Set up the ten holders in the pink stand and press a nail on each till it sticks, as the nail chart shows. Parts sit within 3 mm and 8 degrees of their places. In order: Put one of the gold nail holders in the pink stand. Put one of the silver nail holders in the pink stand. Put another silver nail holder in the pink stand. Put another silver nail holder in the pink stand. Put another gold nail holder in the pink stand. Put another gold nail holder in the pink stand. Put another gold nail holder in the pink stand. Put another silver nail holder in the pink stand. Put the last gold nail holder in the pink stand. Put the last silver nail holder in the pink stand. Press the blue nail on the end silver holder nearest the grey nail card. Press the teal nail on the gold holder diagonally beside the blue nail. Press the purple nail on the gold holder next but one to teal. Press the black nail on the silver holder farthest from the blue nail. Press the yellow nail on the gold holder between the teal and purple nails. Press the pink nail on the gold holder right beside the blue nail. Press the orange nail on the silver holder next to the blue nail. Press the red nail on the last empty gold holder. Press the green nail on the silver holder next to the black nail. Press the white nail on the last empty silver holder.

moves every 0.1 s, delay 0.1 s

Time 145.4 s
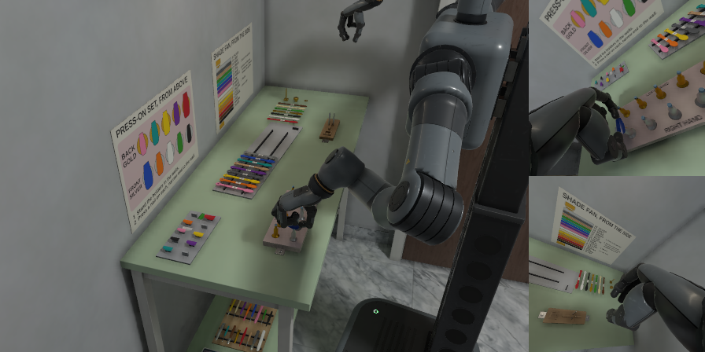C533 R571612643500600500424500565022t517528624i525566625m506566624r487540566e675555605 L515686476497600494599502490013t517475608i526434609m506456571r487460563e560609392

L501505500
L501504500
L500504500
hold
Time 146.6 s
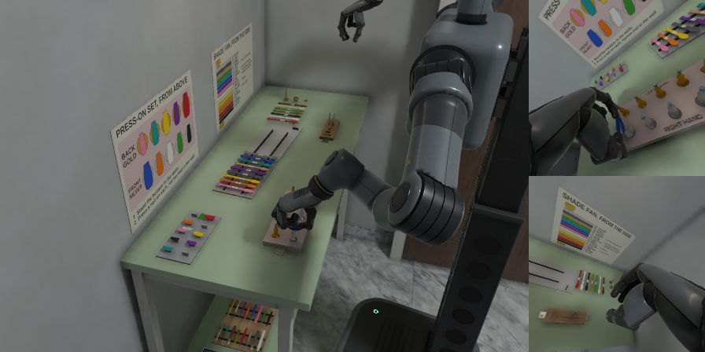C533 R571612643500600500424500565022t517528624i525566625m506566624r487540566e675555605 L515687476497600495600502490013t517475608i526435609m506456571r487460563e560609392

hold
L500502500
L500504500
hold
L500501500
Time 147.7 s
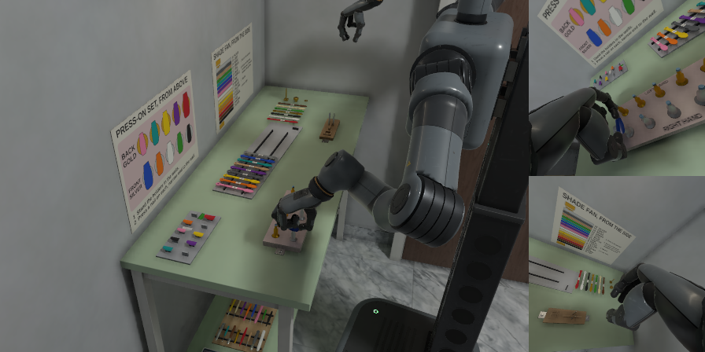C533 R571612643500600500424500565022t517528624i525566625m506566624r487540566e675555605 L515688476497600495600502490013t516475608i526435609m506456571r487460563e561610392

Lt500503500i500497500
Lt500504501i500496500
Lt500503500i500496500m500500501r500500501
Lm500500502r500500502
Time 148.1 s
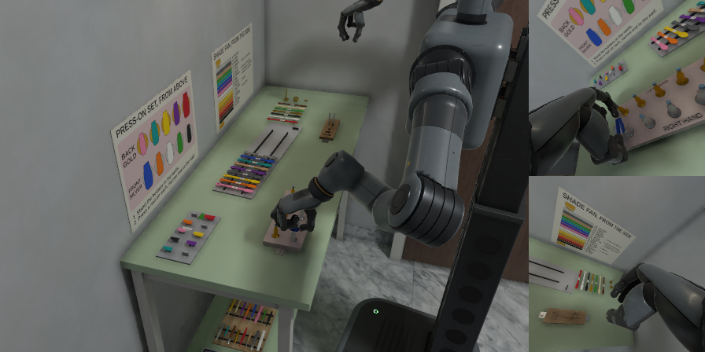C533 R571612643500600500424500565022t517528624i525566625m506566624r487540566e675555605 L515688476497600495600502490018t516478608i526431609m506456571r487460563e561610392

Lm500500503r500500503
Lt501499500
L500494500m500500502
L500483500e494487498
L494479500
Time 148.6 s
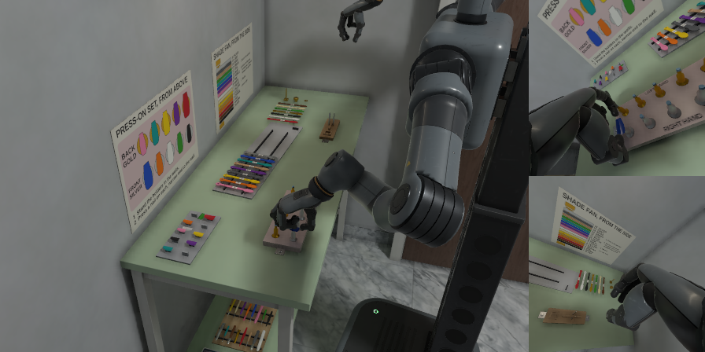C533 R571612643500600500424500565022t517528624i525566625m506566624r487540566e675555605 L515687476497600495600502490020t517479608i526429609m506456574r487460566e561610392

L482483500500500499500
L469489500
L458494501501501500500
L448497501
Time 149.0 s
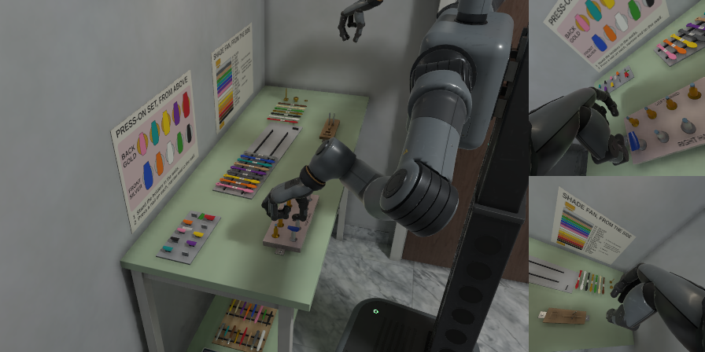C533 R571612643500600500424500565022t517528624i525566625m506566624r487540566e675555605 L508679476498600495600502490019t517478608i526429609m506456575r487460566e556604392

L439499500501500499500e478503511
L433499500502500499500e476506514
L432500499e476509516
L432500497
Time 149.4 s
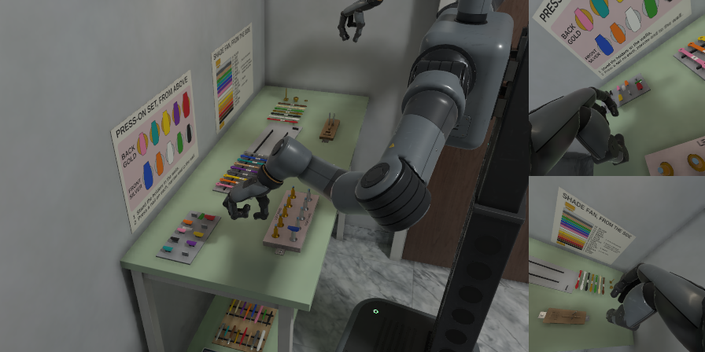C533 R571612643500600500424500565022t517528624i525566625m506566624r487540566e675554605 L482679476499600497599500490019t517478608i526429609m506456575r487460566e547606397

L432500495501500500500
L436500491502501500500
L442501485
L453505482501500501500
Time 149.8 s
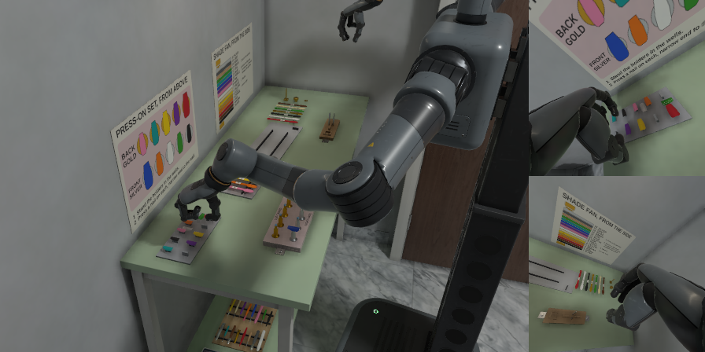C533 R571612643500600500424500565022t517528624i525566625m506566624r487540566e675555605 L453679474501600499599499489019t517478608i526429609m506456575r487460566e536610406

L467511484
L480517488
L489520492
L495521496
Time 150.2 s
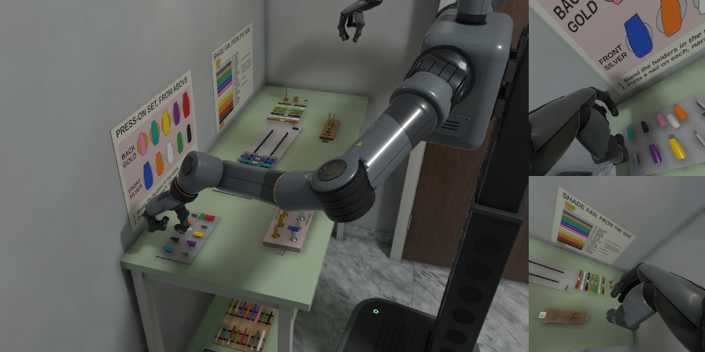C533 R571612643500600500424500565022t517528624i525566625m506566624r487540566e675555605 L437683468500600500599500489019t517478608i526429609m506456575r487460566e532613412

L499520499
L500515500500500500500
L501507500
hold
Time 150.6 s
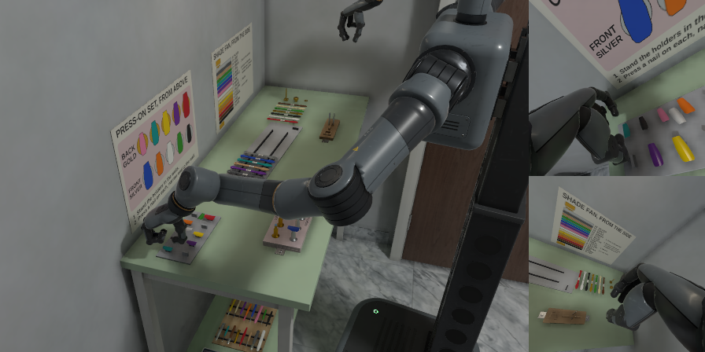C533 R571612643500600500424500565022t517528624i525566625m506566624r487540566e675555605 L435691467500600500599500489019t517478608i526429609m506456575r487460566e531618415

hold
hold
hold
L500506500i500501499
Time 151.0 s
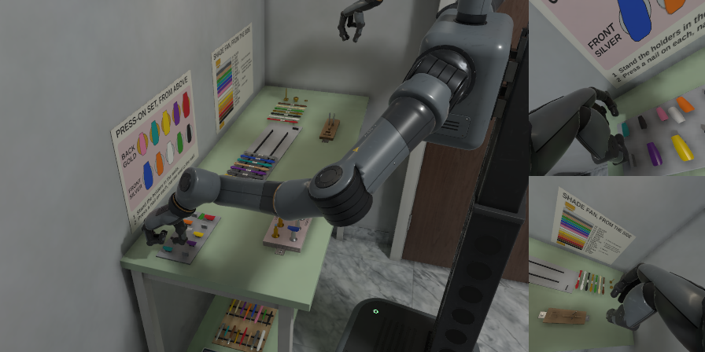C533 R571612643500600500424500565022t517528624i525566625m506566624r487540566e675555605 L435691467500600500599500489019t517478608i526429609m506456575r487460566e531618415

L501512500t500497499i500504499m500500499r500500499e500503503
L501513500t500500499i500501500m500499500r500500501
L500510500t500497499i500502499m500500499r500500499
L501506500t500499500i500500501m500500501r500500501
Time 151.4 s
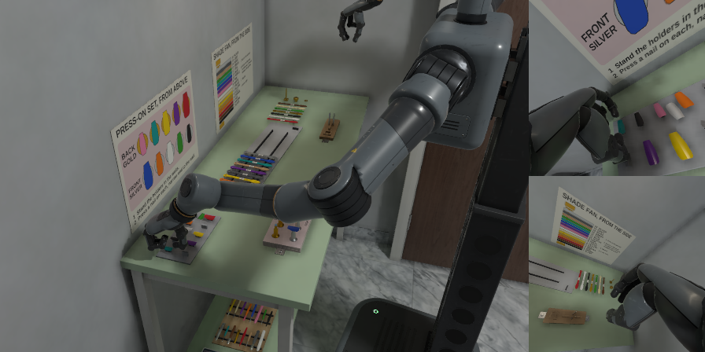C533 R571612643500600500424500565022t517528624i525566625m506566624r487540566e675555605 L435695467500600500599500489017t517477607i526431609m506456575r487460566e531619416

L501502500i500502500m500501500
Lt500497499i500504499m500500498r500500498
Lt500500501i500499500m500500501r500500501
Lt500499501i500502501m500500501r500500501
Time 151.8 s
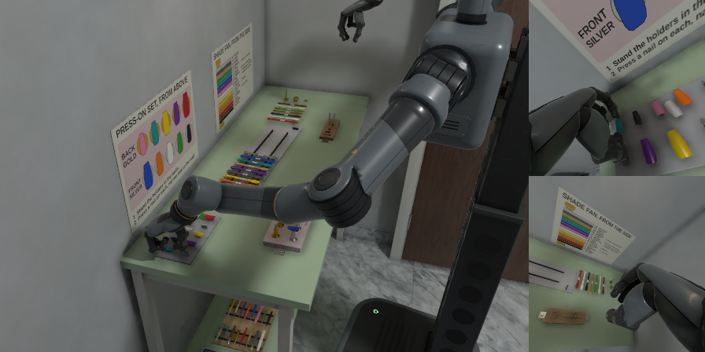C533 R571612643500600500424500565022t517528624i525566625m506566624r487540566e675555605 L436696467500600500599500489013t518475607i526434608m506456574r487460565e532620416

Lt500496501i500504501r500500501
hold
Lt500496500i500505500
Lt500500499i500502499m500500499
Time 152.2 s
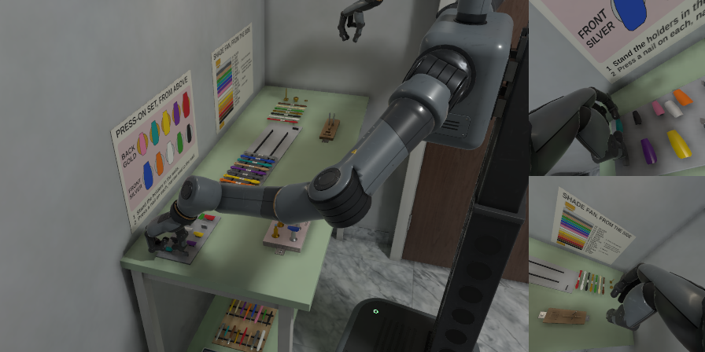C533 R571612643500600500424500565022t517528624i525566625m506566624r487540566e675555605 L436696467500600500599500489010t517473608i525436609m506456575r487460567e532620416

Lm500500498r500500498
Lm500500497r500500497
Li500500499
hold
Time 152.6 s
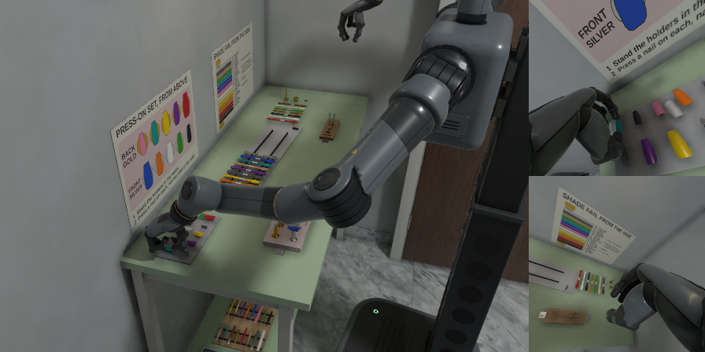C533 R571612643500600500424500565022t517528624i525566625m506566624r487540566e675555605 L436696467500600500599500489010t517473608i525437609m506456573r487460564e532620416

hold
L500498500
L500494500
L500488500
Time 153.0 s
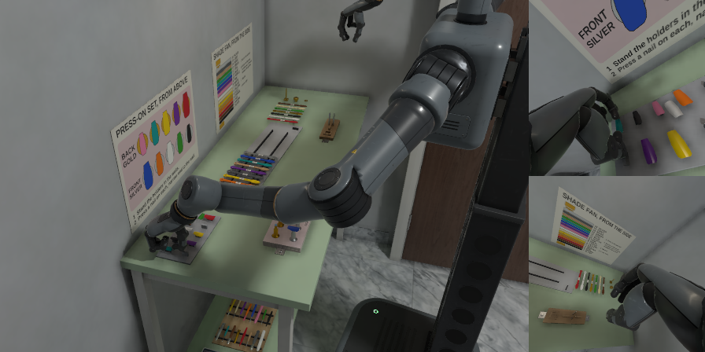C533 R571612643500600500424500565022t517528624i525566625m506566624r487540566e675555605 L436696467500600500599500489010t517473607i525437608m506456572r487460564e532620416

L500483500
L500476500500499500500
L503472502
L509473508
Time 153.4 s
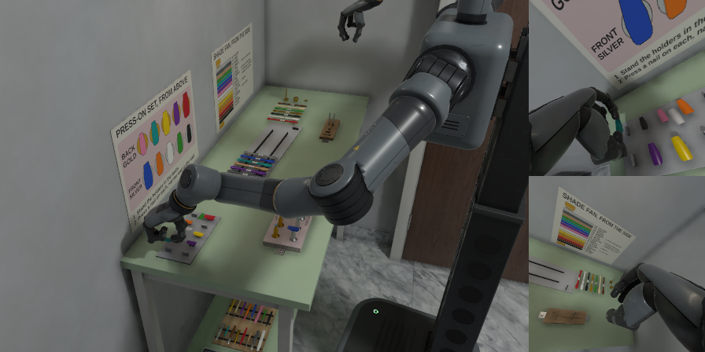C533 R571612643500600500424500565022t517528624i525566625m506566624r487540566e675555605 L436687467500600500599500490010t517473607i525437608m506456572r487460564e532616414

L517478514
L528485523e505494492
L539493529e507499493
L550497530e511502491
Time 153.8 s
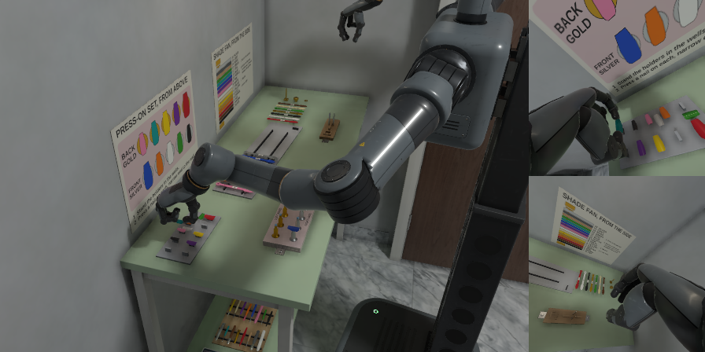C533 R571612643500600500424500565022t517528624i525566625m506566624r487540566e675555605 L446679475500600500599500490010t517473607i525437608m506456572r487460564e533612410

L559500526t501499499i500501500m500500499r500500499e514503490
L563500521e517503488
L565500516t500499500e518503488
L565500512i500502500e518503489
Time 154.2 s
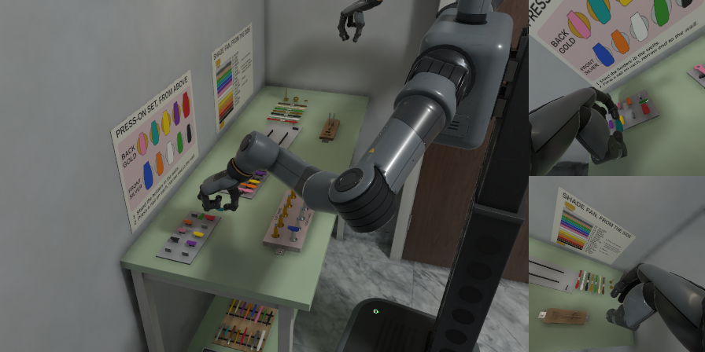C533 R571612643500600500424500565022t517528624i525566625m506566624r487540566e675555605 L471678486499600500599501490010t518473607i525436609m506456571r487460563e539613405

L563501510500499499500e518504490
L556501507e516505493
L547503506e513506495
L535504504
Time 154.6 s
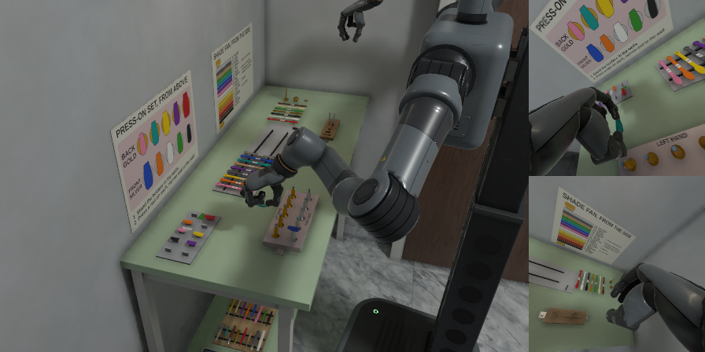C533 R571612643500600500424500565022t517528624i525566625m506566624r487540566e675554605 L497679489499600500600501491010t517473608i525437609m506456571r487460563e547615401

L525506503
L514511502
L507514501
L502509500
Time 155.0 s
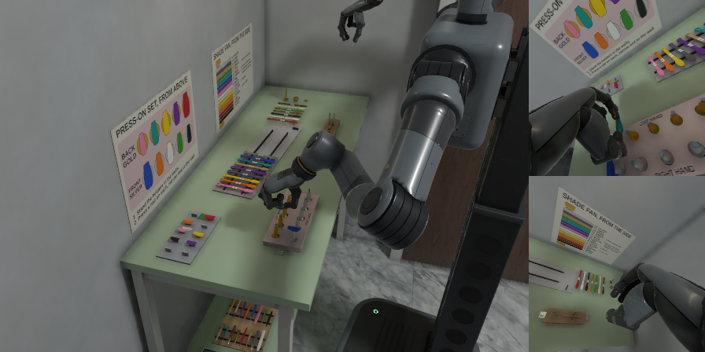C533 R571612643500600500424500565022t517528624i525566625m506566624r487540566e675555605 L507682490500600500600500491010t517473608i525437609m506456571r487460563e551618400

hold
L500501500
hold
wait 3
L500504500504499499500
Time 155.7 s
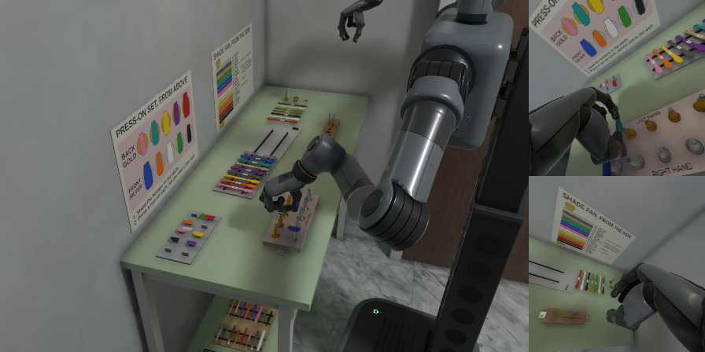C533 R571612643500600500424500565022t517528624i525566625m506566624r487540566e675555605 L507684490500600500600500491010t517473608i525437609m506456571r487460563e552619401

L500509499507498499500
L501509499505498499500
L500506500
L500505500
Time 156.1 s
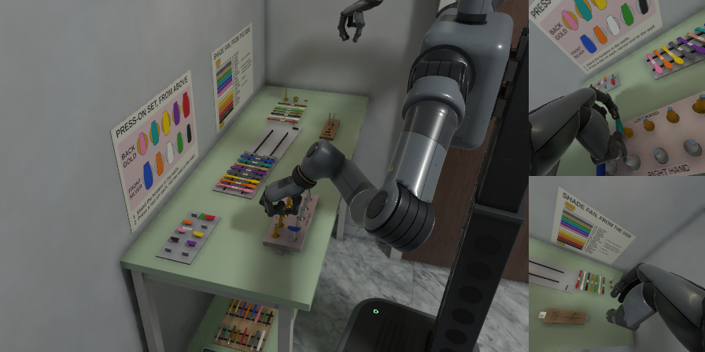C533 R571612643500600500424500565022t517528624i525566625m506566624r487540566e675555605 L507687490502600506600499493010t517473608i525437609m506456571r487460563e554619399

L500505500
hold
hold
L500502499
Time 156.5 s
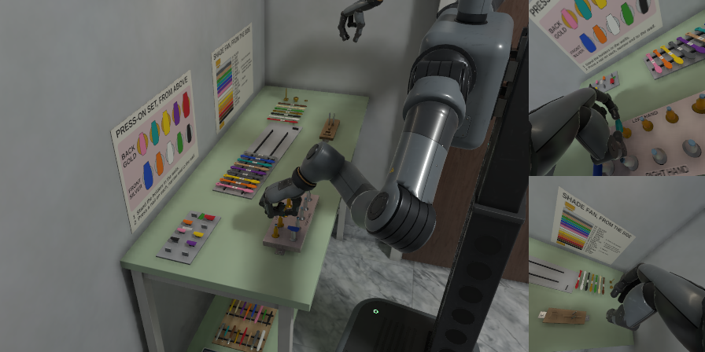C533 R571612643500600500424500565022t517528624i525566625m506566624r487540566e675555605 L507688491501600507600499493010t517473608i525437609m506456571r487460563e554620400

L500500499
L500498499
L500496499
hold
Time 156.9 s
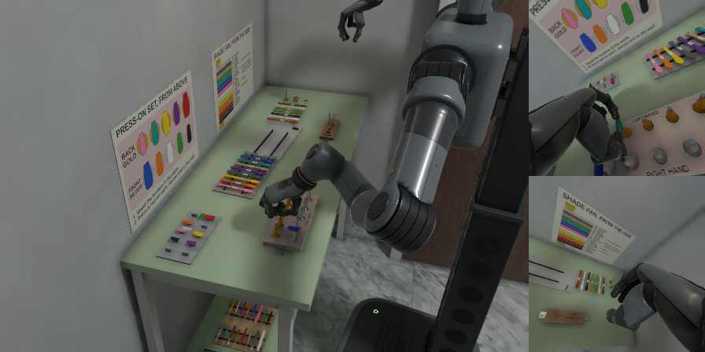C533 R571612643500600500424500565022t517528624i525566625m506566624r487540566e675555605 L507687490502600506600499493010t517473608i525437609m506456571r487460563e554620400

hold
hold
hold
hold
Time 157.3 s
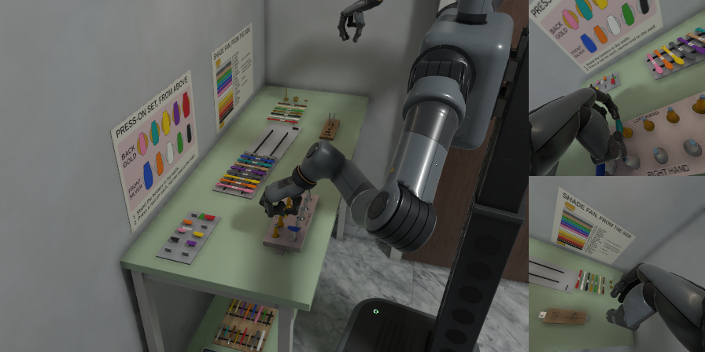C533 R571612643500600500424500565022t517528624i525566625m506566624r487540566e675555605 L507687490502600506600499493010t517473608i525437609m506456571r487460563e554619399

L500502501
L500504501
L500503500
hold
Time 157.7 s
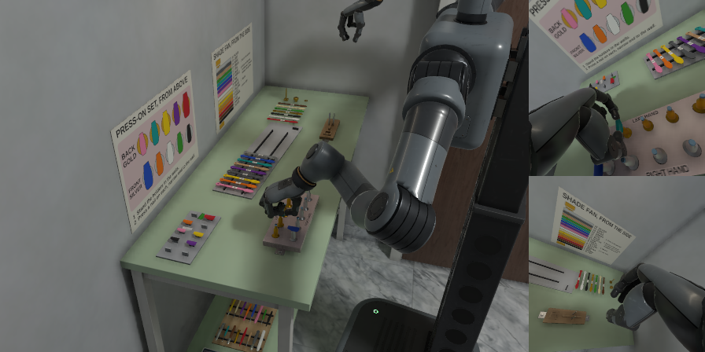C533 R571612643500600500424500565022t517528624i525566625m506566624r487540566e675555605 L507688491502600506600499493010t517473608i525437609m506456571r487460563e554620400

hold
hold
Li500501500
Lt500500501i500501500
Lt500501500i500499500
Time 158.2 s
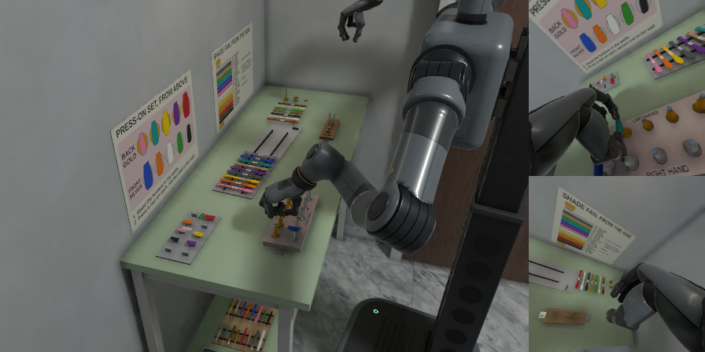C533 R571612643500600500424500565022t517528624i525566625m506566624r487540566e675555605 L507688491502600506600499493010t517473608i525437609m506456571r487460563e554620400

Lt500502500i500498500
Lt500503500i500497500
Lt500503500i500496500
Li500496500m500500502r500500502
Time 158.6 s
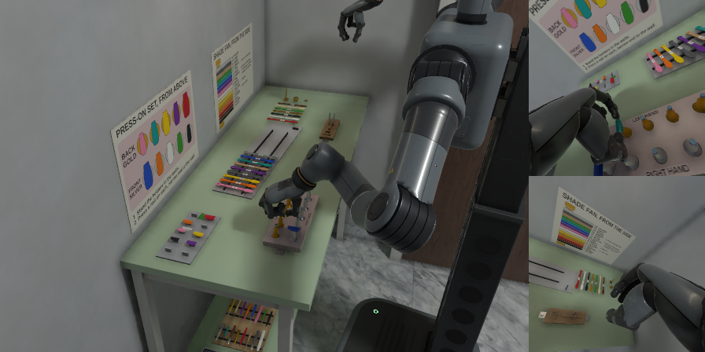C533 R571612643500600500424500565022t517528624i525566625m506566624r487540566e675555605 L507688490502600506600499493014t517476608i526434609m506456571r487460563e554620400

Lm500500503r500500503
hold
Li500499500m500500502r500500502
L500494500
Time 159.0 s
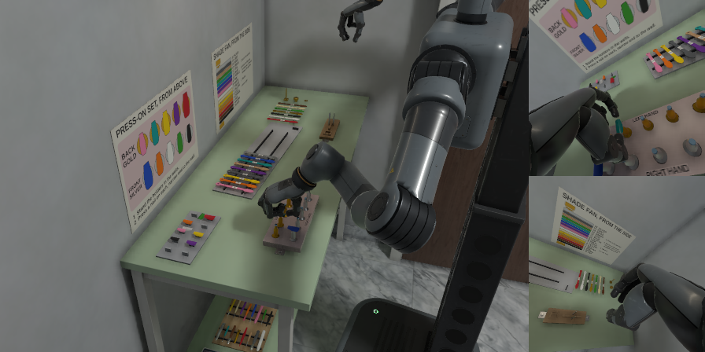C533 R571612643500600500424500565022t517528624i525566625m506566624r487540566e675555605 L507688491502600506600499493017t517477608i526431609m506456574r487460566e554620400

L500484500
L494480500499499500500e491490498
L483483500
L469488500499499500500
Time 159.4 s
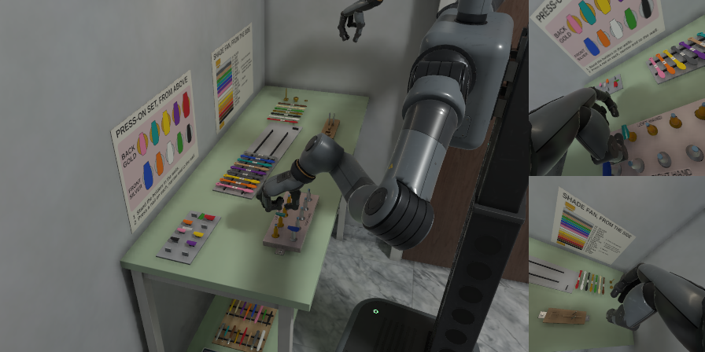C533 R571612643500600500424500565022t517528624i525566625m506566624r487540566e675555605 L505681490502600506600499494017t517477608i526431609m506456575r487460566e552617399

L459493499498498500500
L448497498498498501500
L440499498
L435500495499498501500e477500516
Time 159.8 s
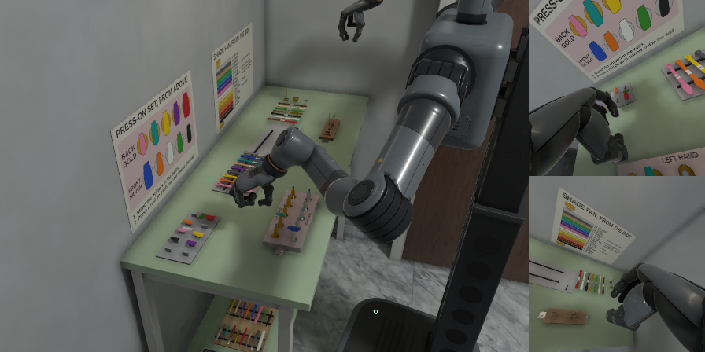C533 R571612643500600500424500565022t517528624i525566625m506566624r487540566e675555605 L486679490501600504600499496017t517477608i526431609m506456575r487460566e545617403

L434500490498498501500e476498517
L440500481498498501500e483496511
L452500471499498501500e491492503
L466504467499498501500
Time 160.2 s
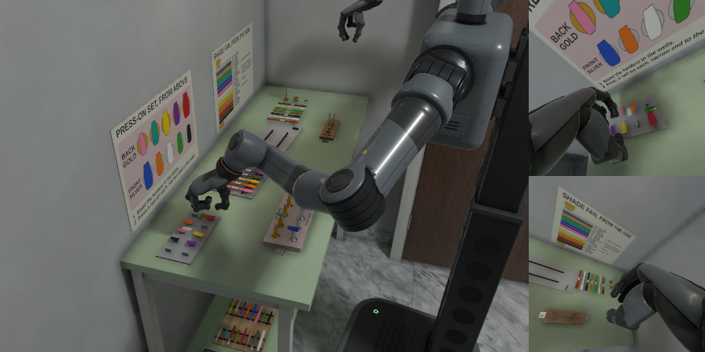C533 R571612643500600500424500565022t517528624i525566625m506566624r487540566e675555605 L459679484501600501600499499017t517477608i526431609m506456575r487460566e536616409

L480510470499499501500
L490516479
L495519488
L498520495
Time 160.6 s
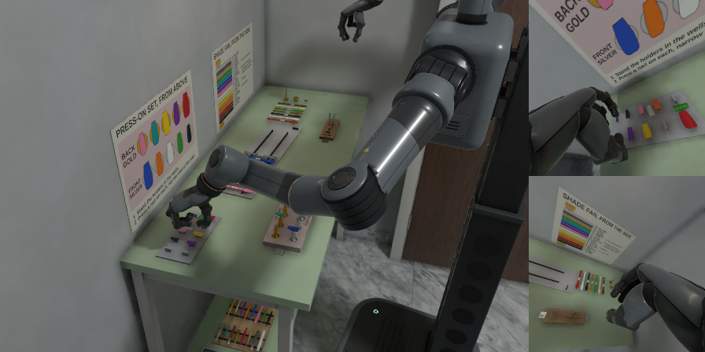C533 R571612643500600500424500565022t517528624i525566625m506566624r487540566e675555605 L450684473500600500600500500017t517477608i526431609m506456575r487460566e536615408

L499520498
L500515500
hold
L501501500
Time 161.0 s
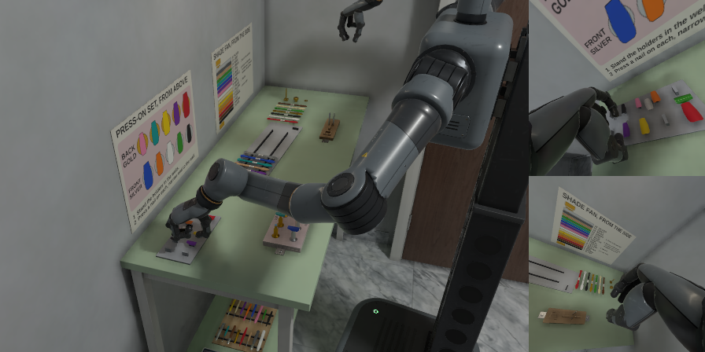C533 R571612643500600500424500565022t517528624i525566625m506566624r487540566e675555605 L450691472500600500600500500017t517477608i526431609m506456575r487460566e537618410

hold
hold
hold
L500506500
L500512500
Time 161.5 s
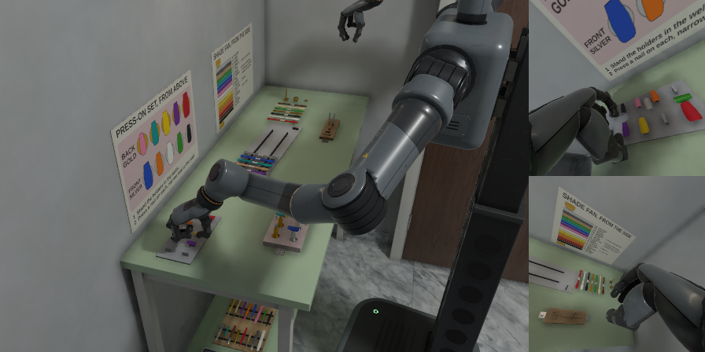C533 R571612643500600500424500565022t517528624i525566625m506566624r487540566e675555605 L450691472500600500600500500017t517477608i526431609m506456575r487460566e537619410

L501513500
L501510500
L500506500
hold
